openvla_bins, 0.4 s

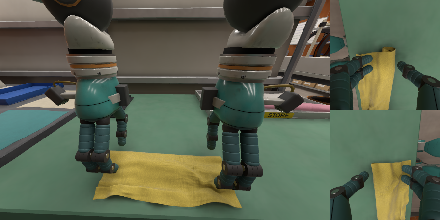R 99 90 219, 0 91 42, -6 42 -91, 66, tips 0 -42 146, 12 41 146, -12 41 147. L -100 82 237, 0 91 42, 6 -42 91, 50, tips 0 34 145, 12 -33 146, -12 -33 147. Base. Head 0 26. Camera 211, 0 -90 -44

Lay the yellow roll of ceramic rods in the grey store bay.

128 135 131 128 128 128 133 128 128 128 128 128 128 128 128 128 128 136 132 128 128 128 101 128 128 128 128 128 128 128 128 128 128 128 128 128 128
